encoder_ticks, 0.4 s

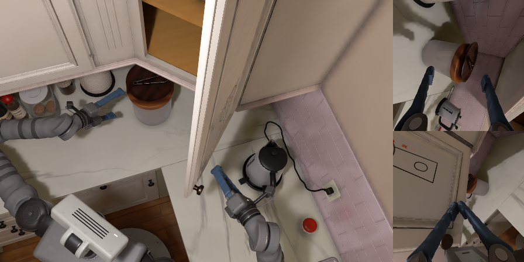R joints 80 78 -16 117 -80 86 -142, 382 -270 521, 57 76 -31, 24 -52 -82, 0. L joints 95 72 -79 136 -144 68 -52, 552 220 265, 83 -30 -47, 45 -16 88, 124. Camera 17 -291 1642, 38 11 -92, 41 -91 6
2953,2938,1863,3380,1133,3030,432,0,3134,2863,1144,3596,410,2825,1452,124

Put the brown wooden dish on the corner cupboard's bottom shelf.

2953,2938,1863,3380,1133,3030,432,0,3110,2785,1119,3517,387,2826,1445,71
